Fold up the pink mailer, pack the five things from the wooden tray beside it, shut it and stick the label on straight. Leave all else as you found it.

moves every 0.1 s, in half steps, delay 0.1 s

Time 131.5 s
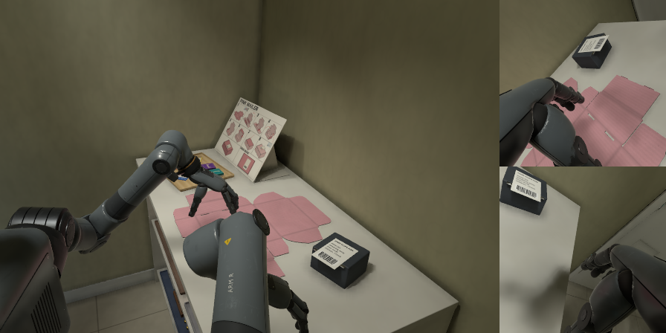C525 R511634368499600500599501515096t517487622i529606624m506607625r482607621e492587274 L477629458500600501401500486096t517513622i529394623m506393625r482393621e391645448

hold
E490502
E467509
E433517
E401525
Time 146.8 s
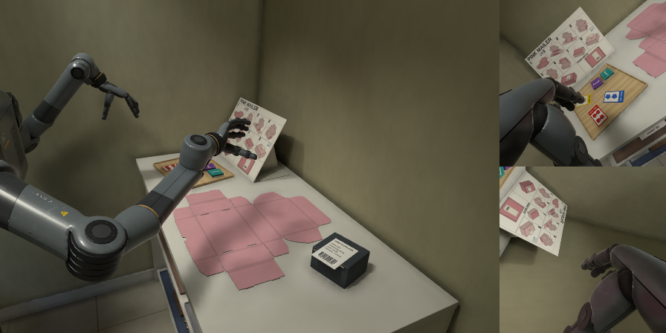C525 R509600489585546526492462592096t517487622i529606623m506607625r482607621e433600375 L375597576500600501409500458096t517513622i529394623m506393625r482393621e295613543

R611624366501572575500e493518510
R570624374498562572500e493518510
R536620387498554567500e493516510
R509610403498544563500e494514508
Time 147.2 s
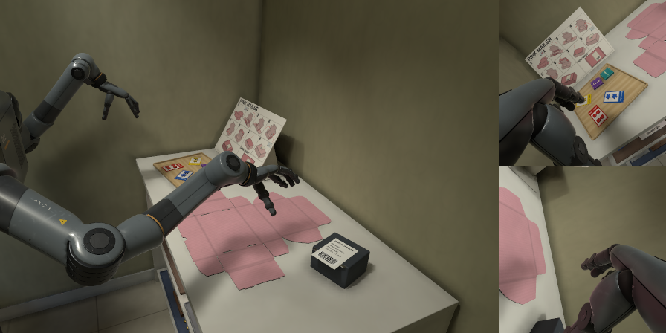C525 R525628460552585491553476581096t517487622i529606623m506607625r482607621e431603376 L375597576500600501409500458096t517513622i529394623m506393625r482393621e295613543

R490596421499536556500e495512506
R480580436498528549500e497510507
R477562453497522540500
R477544468499516532500
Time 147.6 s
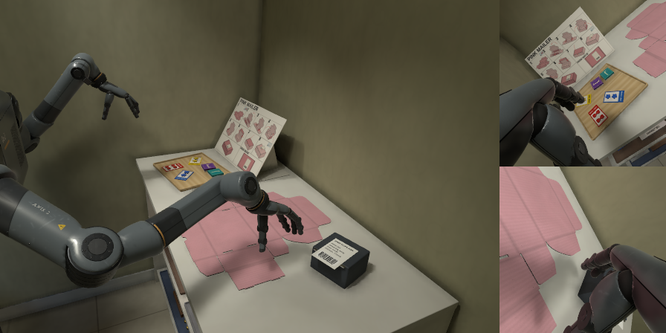C525 R520647446514597482574502567096t517487622i529606623m506607625r482607621e430606377 L375597576500600501409500458096t517513622i529394623m506393625r482393621e295613543

R483528479499510522500
R490514489500506511500
hold
hold
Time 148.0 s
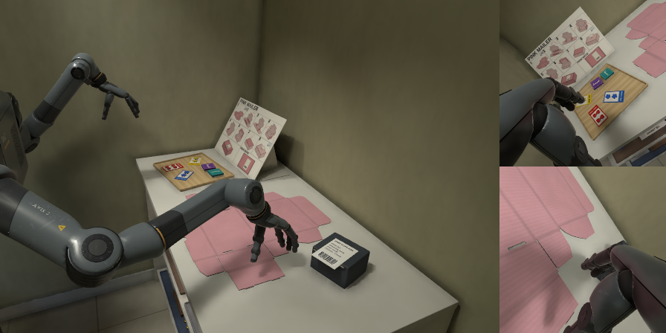C525 R517651443502598482577510563096t517487622i529606623m506607625r482607621e430606378 L375597576500600501409500458096t517513622i529394623m506393625r482393621e295613543

hold
hold
L536522488502502501500e485478509
L572546477503506503500e490470517
L584556474503506503500e511480520
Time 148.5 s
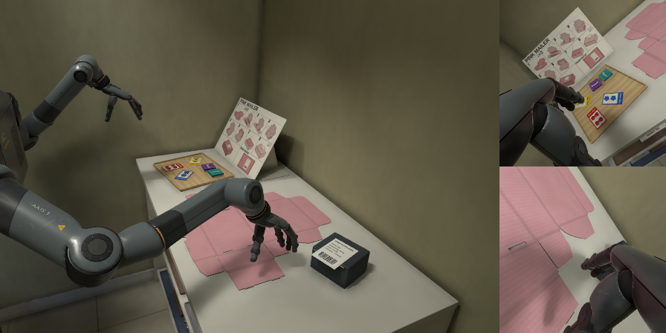C525 R517651443503598482577510563096t517487622i529606623m506607625r482607621e430606378 L382602574498600502408499460096t517513622i529394623m506393625r482393621e293609545

L587556473503506503500e529490519
L587556473503506503500e546504514
L585554472504506502500e554510511
L586554471504508502500
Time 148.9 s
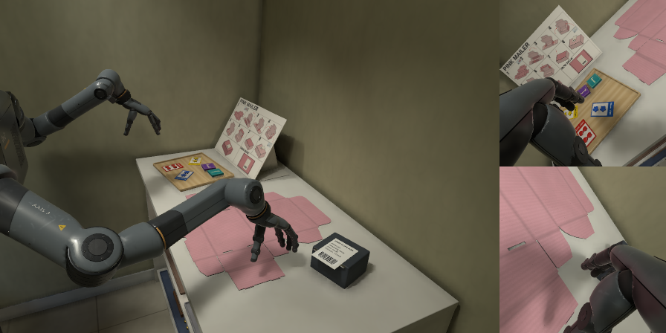C525 R518651443503598482577510563096t517487622i529606623m506607625r482607621e430606378 L401614568495600504407497464096t517513622i529394623m506393625r482393621e302609549

L587556473504508502500
R501500498 L587554473504506502500
L587554473504506502500
L587554473504508502500
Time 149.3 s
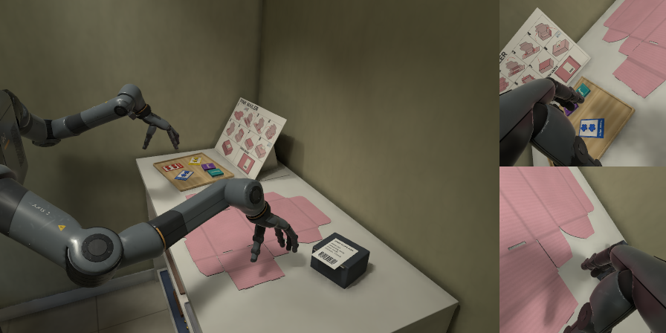C525 R518651442503598482577510563096t517487622i529606623m506607625r482607621e430606378 L420625563492599506405495469096t517513622i529394623m506393625r482393621e316610551

L586554471504508502500
L586554471504506502500
L587554473504506502500
L587554473504508502500
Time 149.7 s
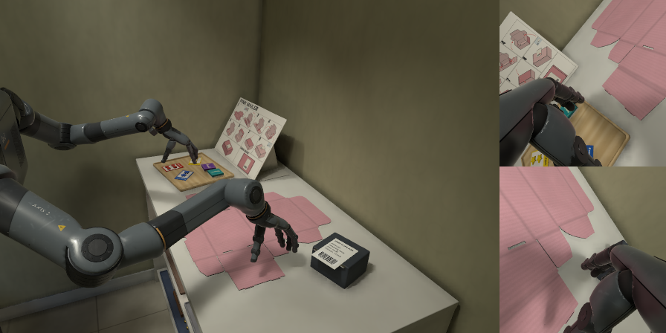C525 R518651442503598482577510563096t517487622i529606623m506607625r482607621e430606378 L439637557490599509404492473096t517513622i529394623m506393625r482393621e333612548

L587554473504508502500
L585554472504506502500
L585554472504506502500
L587554473504506502500
